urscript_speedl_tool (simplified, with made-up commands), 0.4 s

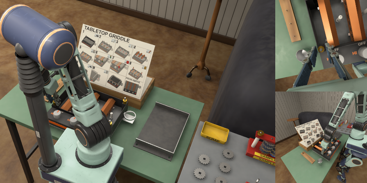R -336 1129 1052, 10 97 23, 92 0 -39, 30. Base. Camera 1241, 5 70 71, 100 -8 0

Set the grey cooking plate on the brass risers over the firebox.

speedl(in_tool([0.017, 0.003, -0.059, 0.00, 0.00, 0.00]), a=5)
rq_move(199)
set_base([0.000, 0.000, 0.000])
